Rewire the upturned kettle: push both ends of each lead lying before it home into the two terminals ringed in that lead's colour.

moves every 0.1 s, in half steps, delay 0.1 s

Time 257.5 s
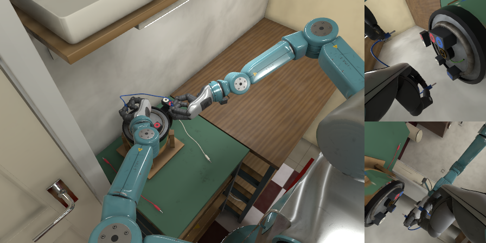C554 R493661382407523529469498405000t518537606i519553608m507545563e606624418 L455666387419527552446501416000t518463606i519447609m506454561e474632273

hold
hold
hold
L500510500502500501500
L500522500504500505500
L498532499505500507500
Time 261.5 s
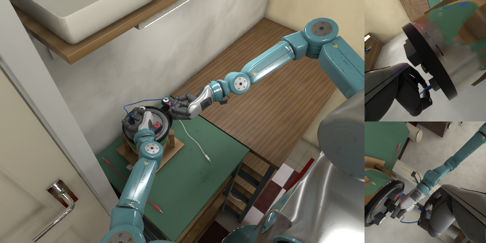C554 R493661382407523529469498405000t518537606i519553608m507545563e606624418 L455679387418521553446502416000t516464607i519444609m507455562e475647272

Lt501507500i499490498
Lt501502500i499496499m500500506
Li500501500m500500506
Lt501499500m500500505
hold
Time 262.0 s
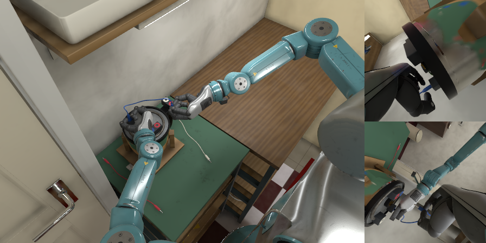C554 R493661382407523529469498405000t518537606i519553608m507545563e606624418 L455679387418521553446502416012t517472606i517434607m507456570e475646272

Lm500500502
hold
hold
L510496494
L519490486
L524478470500504500500
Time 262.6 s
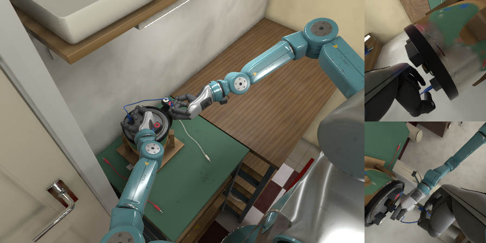C554 R493661382407523529469498405000t518537606i519553608m507545563e606624418 L457678386418521553446502416011t517471606i517435608m507456574e475646272

R498500499 L523466455498508499500
R488504493 L506448444498516499500
R473508487 L488438439497522498500
R452514480e447504480 L478438437497522498500
R436518476 L478442442497522498500
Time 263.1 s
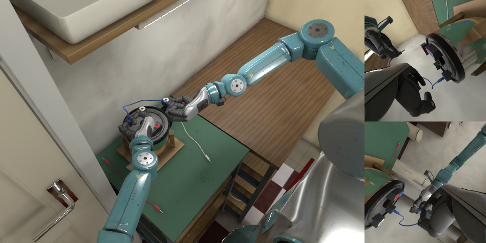C554 R489662380407523529469498405000t518537606i519553608m507545563e603625417 L459667373425522563436501423011t517471606i517435608m507456574e472638258

R437518474 L481452453498518499500
R448514478 L485460462498514499500
R465510485 L491474475498510499500
R480508491 L492484486
R490502497 L496494495
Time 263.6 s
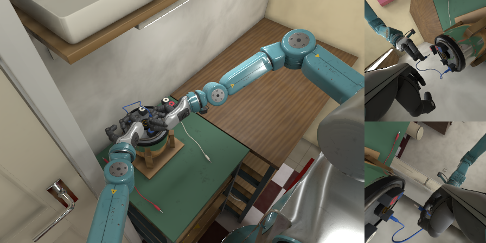C554 R475666375407523529469498405000t518537606i519553608m507545563e590628410 L455656363435524572426500433011t517471606i517435608m507456574e474627243

L498498499500500500500
R500500500
hold
hold
L500500500
Rt502515492i504485489
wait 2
R500508500502500501500
R500518500503500502500
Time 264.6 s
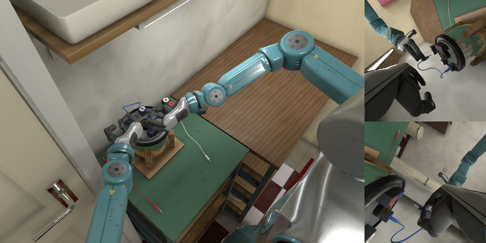C554 R474666374407523529469498405000t518537606i519553608m507545563e588629410 L455656363435524572426500433011t517471606i517435608m507456574e474627243

R501528498503500502500
R501532498503500504500
R500532500503500504500
R499526502
R500520500
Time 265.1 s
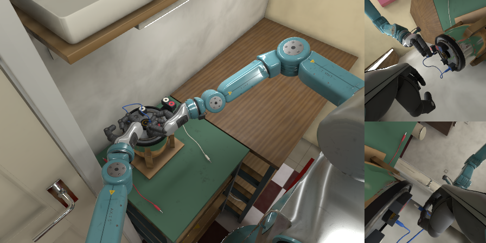C554 R475673374407520530469500405000t518537606i519553608m507545563e588636410 L455656363435524572426500433011t517471606i517435608m507456574e474627243

R501518498
R500514500
R500508500
hold
R500504500
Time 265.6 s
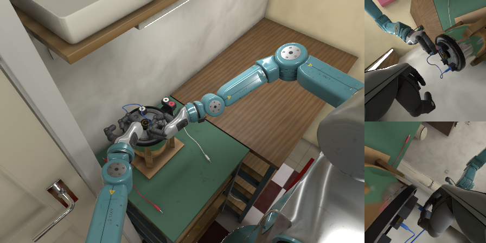C554 R475676374407520530469500405000t518537606i519553608m507545563e589640409 L455656363435524572426500433011t517471606i517435608m507456574e474627243

hold
hold
R500506500t502517490i504482487
R500510500t503525483i506476479
R502514501t504526481i507475477
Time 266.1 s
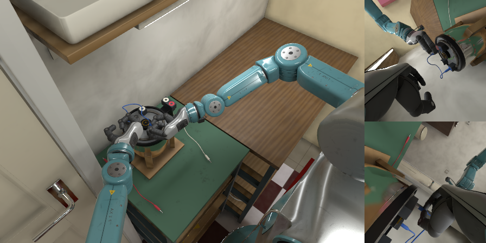C554 R474677374407520530469500405000t517537606i519553608m507545563e589641409 L455656363435524572426500433011t517471606i517435608m507456574e474627243

R501518503
R503522504t505526481e503514499
R503524506e504516500
R505530507501500498500
R506536510
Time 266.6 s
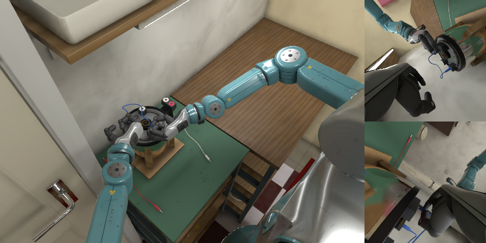C554 R475678374406519530469500405000t517538606i519554608m507545563e589643409 L455656362435524572426500433011t517471606i517435608m507456574e474627243

R506536510t506526480i507474478
R506532510
hold
hold
R502510505
R497498501
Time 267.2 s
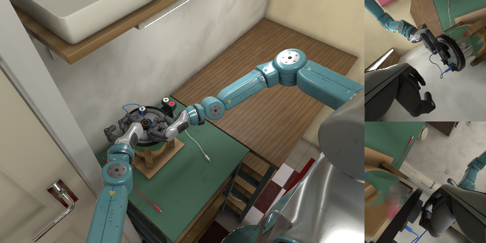C554 R475680375406519530470500405000t515539606i519554609m507545563e589645409 L455656362435524572426500433011t517471606i517435608m507456574e474627243

R498496499
Rt504521485i505479484
R499498502t501508496i502492496
Rt499500500i500500501
Rt499499500i499501500
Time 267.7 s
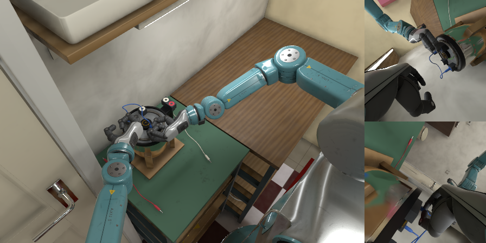C554 R475680374407520530469500405000t516538606i519554609m507545563e589642409 L455656363435524572426500433011t517471606i517435608m507456574e474627243

Rt499498500i498502500
Rt500498499i500502499
Rt500494499i499507499m500500502
Rt501489501i499511498m500499506
Rt501493501m500498507
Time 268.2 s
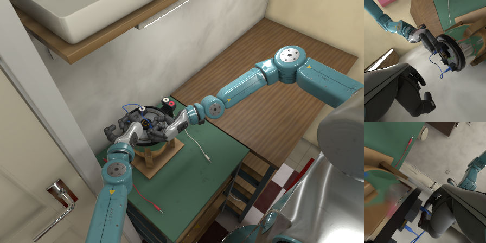C554 R475679375407520530469500405002t516535606i519558609m507545563e589642409 L455656363435524572426500433011t517471606i517435608m507456574e474627243

Rt501497500i499504499m500499507
Rm500500505
Rt501501500i500499501m500501504
hold
hold
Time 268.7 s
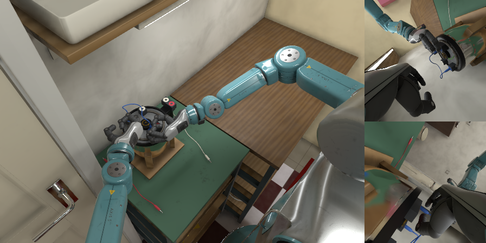C554 R475679375407520530469500405011t517528606i517566607m507543573e589642409 L455656363435524572426500433011t517471606i517435608m507456574e474627243

Ri500499500
R503500499
R514496496
R527492492498500499500
R543496489493504492500
R553506491486508481500 L503502499t500502500i500498500
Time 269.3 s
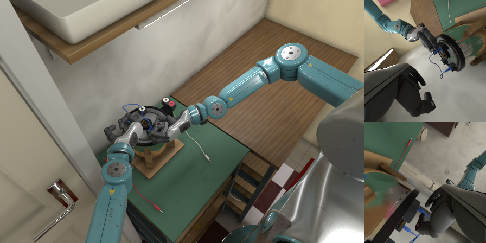C554 R477679374407520530469500405011t518529607i517565608m507544574e590640410 L455656363435524572426500433011t517471606i517435608m507456574e474627243

R555522496478512469500 L510508499500502500500
R551534503471516461500 L521516496500504500500
R547540506469518457500 L541532493500508500500
R545540505467518456500e499448493 L561546488500512500500
R544542507465518455500e498458492 L573554488500514500500
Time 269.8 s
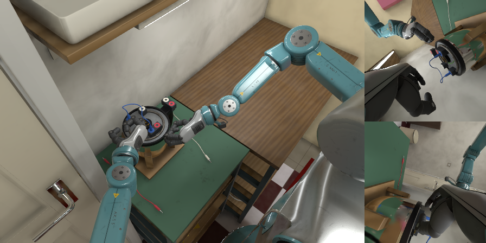C554 R492686373420551533457490410011t518529607i517565608m507544574e592625412 L460659362437524574424500435014t517473606i517433608m507456574e474630241

R543542508465518455500e496464491 L577558486500514500500
R542542507467518456500 L579560487500514500500
R542542507467518456500 L579560487500514500500
R543542508467518456500 L579558487500514500500
R543544508467518456500 L579558487500514500500
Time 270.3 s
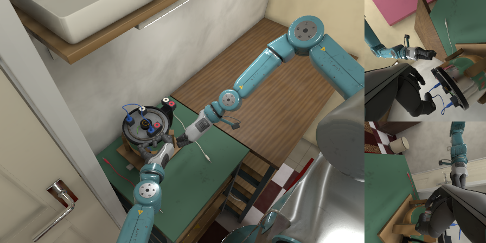C554 R505699374453586521438485423011t518529607i517565608m507544574e592616410 L480675359447524581416500445014t517473606i517433608m507456574e475644238

R543546508467516456500 L578560488500514500500
R543546508467516456500 L578560488500514500500
R541544509469518457500 L576556487500514500500
R538542510470516460500 L569552488500514500500
R533538507476514466500 L557544488500512500500
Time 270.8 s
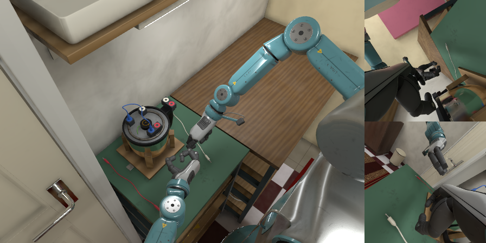C554 R518711376492600497422491439011t518529607i517565608m507544574e588615407 L501690355457524587410500456014t517473606i517433608m507456574e479658237

R527532506481510473500e493524501 L546534491500508500500
R519522504486508481500e500522504 L531524494500506500500
R511512504492504489500e502518505 L519514499
R505506503497502494500e502504501 L509506500
L503504499
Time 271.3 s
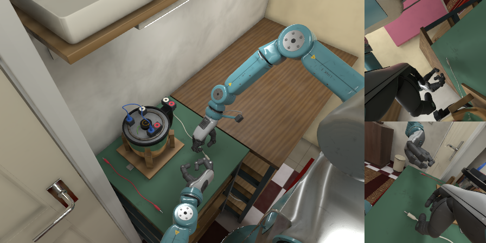C554 R525718376512597480416500447011t518529607i517565608m507544574e586620407 L512698353463524590407500462014t517473606i517433608m507456574e483666237

R500500500500500500500
hold
hold
R501512498
R503524495
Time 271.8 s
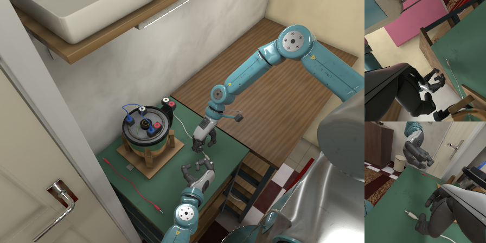C554 R525718376513597479415500447011t518529607i517565608m507544574e586620407 L512699353463524590407500462014t517473606i517433608m507456574e483666237

R505538491e502538508
R506546490e502546508
R508546490e500542504
R506536494t500502500i500497500e498528499
R503524495t500505500i501495500 Le496492503
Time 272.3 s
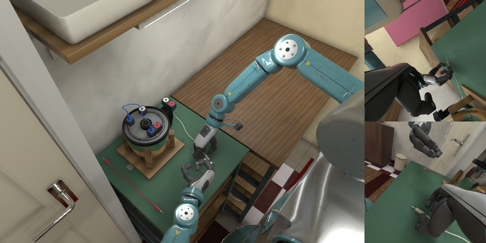C554 R527730374513597479415500447010t518529607i517565608m507544574e586630408 L512699353463524590407500462014t517473606i517433608m507456574e483666237

R502514497i501495500
R501508498i501495500
Ri501495500
Rt500502500i500495500
Rt500502500i500495500
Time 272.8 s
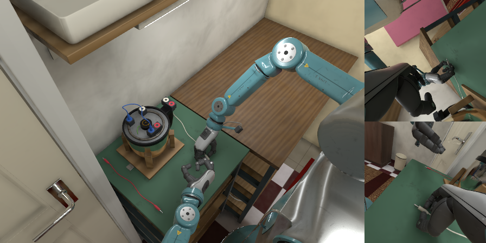C554 R527731374513597479415500447002t518533606i519557608m507544574e586632408 L512699353463524590407500462014t517473606i517433608m507456574e483665237

Rt499503500i500495500
Rt500499500i500499500
Rt501509495i502491494m500500499
Rt502519487i504482486m500500497
Rt504526481i506477480
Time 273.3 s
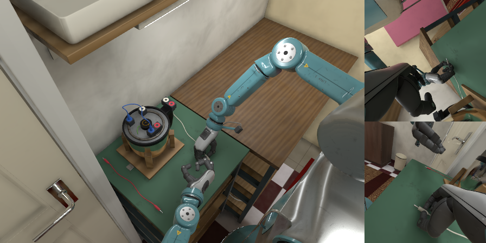C554 R527731374513597479415500447000t518536605i519553607m507544573e586632408 L512699353463524590407500462014t517473606i517433608m507456574e483665237

Rt503525483m500500497
Rt504525482i506476480m500500497
Rt503525483m500500497
Rm500500497
R502500501m500500497
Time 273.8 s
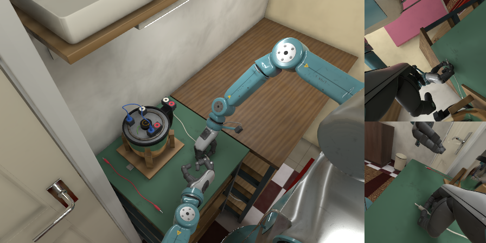C554 R527731374513597479415500447000t518537605i519554608m507544569e586632408 L512699353463524590407500462014t517473606i517433608m507456574e483665237

R502488501
R500470500501498503500m500500497
R499448497507492508500t503522485i506478482m500500497
R502434497510488515500t502518488i505481485
R503426495514484519500t501514491i504484488m500500497
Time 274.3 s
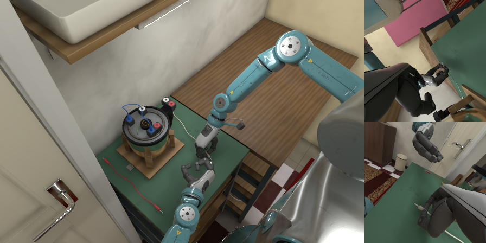C554 R527724373510598483417498444000t518537605i519554608m507544564e587627408 L512699353463524590407500462014t517473606i517433608m507456574e483665237

R503424495517480523500t501511494i503487491
R503424495518478526500m500501498
R503424495516480525500
R503424495516480525500
R505426496516480525500
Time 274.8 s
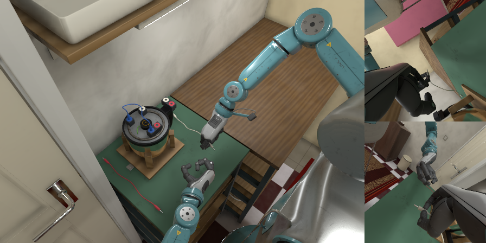C554 R527703373490599498430491429000t518536606i519554608m507545561e595610410 L512699353463524590407500462014t517473606i517433608m507456574e483665237

R505426496518480526500
R503426495519480524500
R501426494517478523500
R501428494517478523500
R503432490516480525500
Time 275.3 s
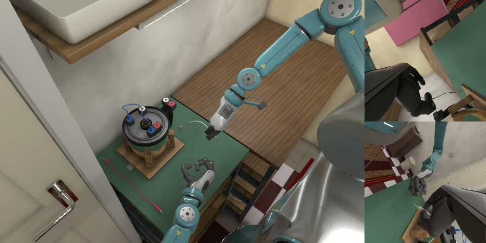C554 R527683372466594510447490416000t518536606i519554608m507545561e606598409 L512699353463524590407500462014t517473606i517433608m507456574e483665237

R502434488518480526500
R501434482518480526500
R498436478516480525500
R498440476517480523500
R495446476515482522500
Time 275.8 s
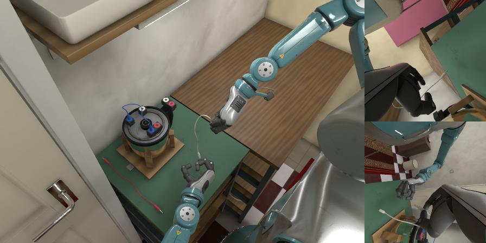C554 R526664367442580516467495406000t518536606i519554608m507545561e617589407 L512699353463524590407500462014t517473606i517433608m507456574e483665237

R495454476514484519500
R497466480510488515500
R499476486508490511500
R499486493505494507500
R499494497
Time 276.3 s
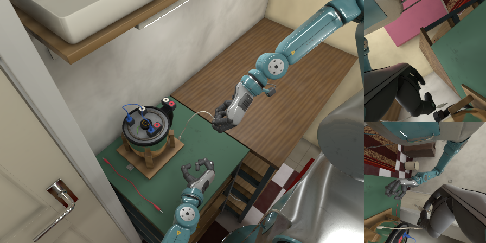C554 R525655363431570516478500403000t518536606i519554608m507545561e619586405 L512699353463524590407500462014t517473606i517433608m507456574e483665237

hold
hold
hold
hold
hold
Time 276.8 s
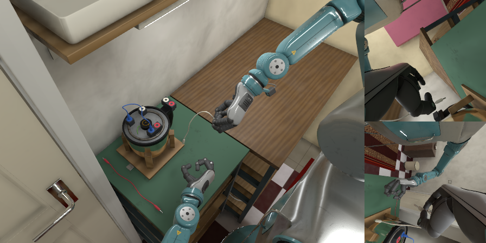C554 R525655362430570516478500402000t518536606i519554608m507545561e619586405 L512699353463524590407500462014t517473606i517433608m507456574e483665237

hold
hold
hold
hold
hold
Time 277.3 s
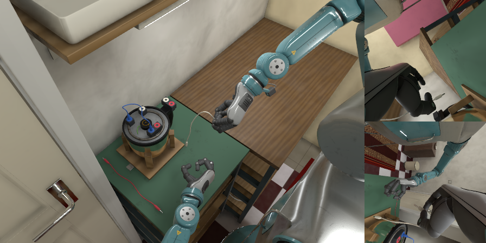C554 R525655362430570516478500402000t518536606i519554608m507545561e619586405 L512699353463524590407500462014t517473606i517433608m507456574e483665237

hold
hold
hold
hold
hold
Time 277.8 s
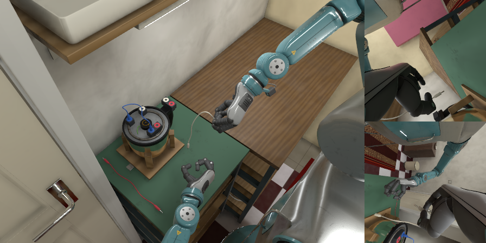C554 R525655362430570516478500402000t518536606i519554608m507545561e619586405 L512699353463524590407500462014t517473606i517433608m507456574e483665237

hold
hold
hold
hold
hold
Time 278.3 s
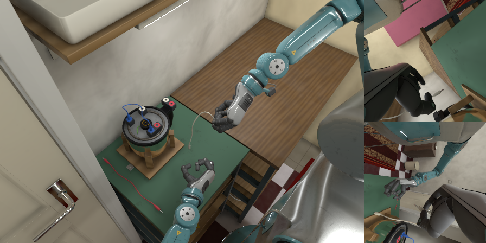C554 R525655362430570516478500402000t518536606i519554608m507545561e619586405 L512699353463524590407500462014t517473606i517433608m507456574e483665237

Rt501511495i503487490m500500501
hold
hold
hold
hold
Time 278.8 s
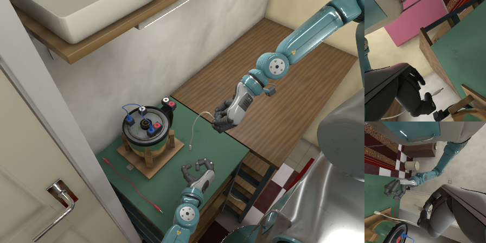C554 R525655362430570516478500402000t518536606i519553608m507545562e619586405 L512699353463524590407500462014t517473606i517433608m507456574e483665237

hold
hold
hold
hold
hold
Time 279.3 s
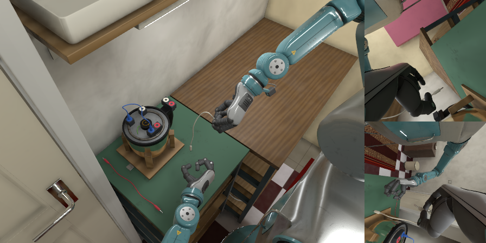C554 R525655362430570516478500402000t518536606i519553608m507545562e619586405 L512699353463524590407500462014t517473606i517433608m507456574e483665237

hold
hold
hold
hold
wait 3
L501502514
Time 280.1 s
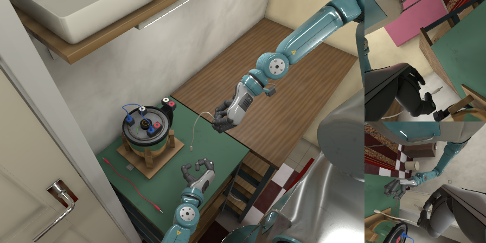C554 R525655362430570516478500402000t518536606i519553608m507545562e619586405 L512699353463524590407500462014t517473606i517433608m507456574e483665237

L501504531
L502506542
L503508543501500498500
L504506534
L502504522
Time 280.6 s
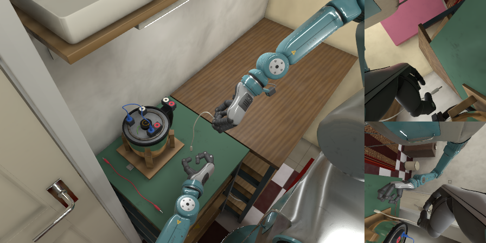C554 R525655362430570516478500402000t518536606i519553608m507545562e619586405 L513700361463524590407500462014t517473606i517433608m507456574e482667245

hold
hold
hold
hold
hold
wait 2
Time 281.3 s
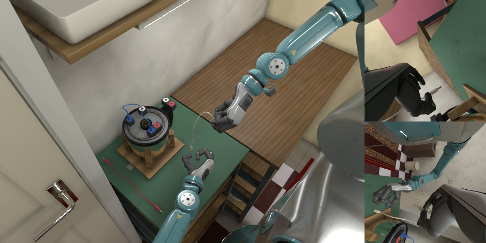C554 R525655362430570516478500402000t518536606i519553608m507545562e619586405 L513700364463524590407501462014t517473606i517433608m507456574e482668248

L497504510t500499500i500501500
L493506521
L490508526t500497499i500503499m500500498
L488506525t500496500i500505500m499500500
L491506520t500496500
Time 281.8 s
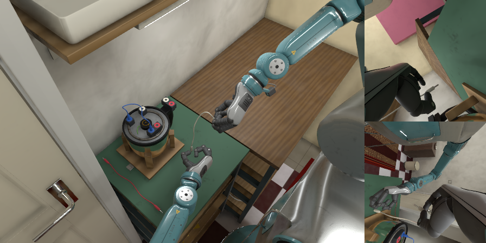C554 R525655362430570516478500402000t518536606i519553608m507545562e619586405 L512702368463524590407501462011t517472606i517435607m507456573e482669251

L495504513i500504501m500500501
Lt500498500i501505500
Lt500498500i501505500
Lt500498500i501505499
Lt500497500i500505500
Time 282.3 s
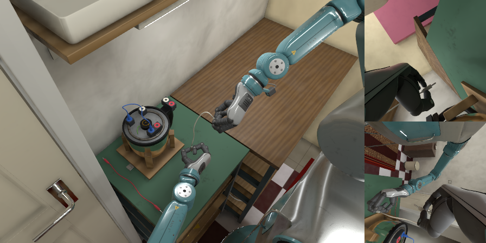C554 R525655362430570516478500402000t518536606i519553608m507545562e619586405 L511702370464524590407501462003t518467606i519442608m506456574e482670253

Lt500497500i500505500
Lt500497500i500505500
Lt500500499i500501499
Lt501498498i501502497m500500498
Lt501496497i501504496m500500497
